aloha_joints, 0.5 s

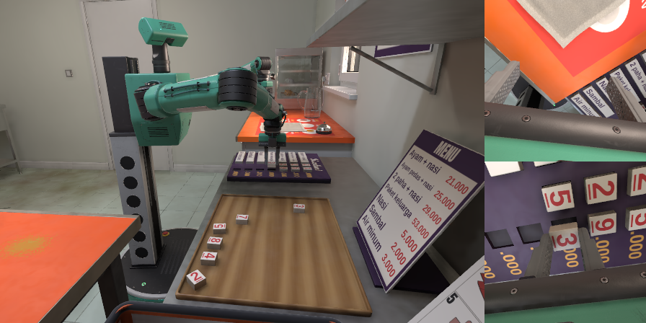R joints 102 42 -113 113 92 -73 -13, 520 -176 61, -1 0 -100, 99 -13 -1, 33. L joints 102 52 -84 111 -77 102 -84, 520 241 254, 0 -1 -100, 56 -83 0, 110. Torso joints 565. Base. Camera 376 -1247 424, 2 95 -32, 100 -2 -2
[1.788, 0.900, -1.462, 1.944, -1.336, 1.773, -1.471, 1.00, 1.773, 0.725, -1.969, 1.981, 1.610, -1.270, -0.222, 0.30, 0.565, 0.000, 0.000, 0.000]

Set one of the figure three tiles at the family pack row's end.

[1.788, 0.900, -1.462, 1.944, -1.336, 1.773, -1.471, 1.00, 1.741, 0.721, -1.980, 1.973, 1.577, -1.249, -0.225, 0.00, 0.565, 0.000, 0.000, 0.000]
